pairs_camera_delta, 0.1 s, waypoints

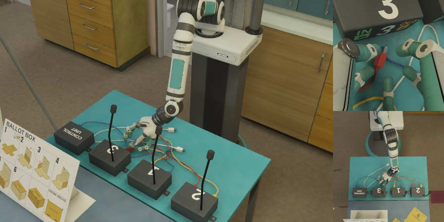R -149 132 1785, -71 59 39, 12 -44 89, 48, tips 0 -32 147, 30 -10 147, 18 26 147, -19 26 147, -31 -10 147. Base. Camera 2053, -1 -78 -63

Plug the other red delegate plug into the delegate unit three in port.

position x=+0 y=+0 z=+0 rotation rx=+0.0 ry=-0.1 rz=+0.0 grip=-1 index index_x=+0 index_y=+0 index_z=+0 middle middle_x=+0 middle_y=+0 middle_z=+0 ring ring_x=+0 ring_y=+0 ring_z=+0 little little_x=+1 little_y=+1 little_z=+0 | base forward=+0 left=+0 turn_left=+0.0
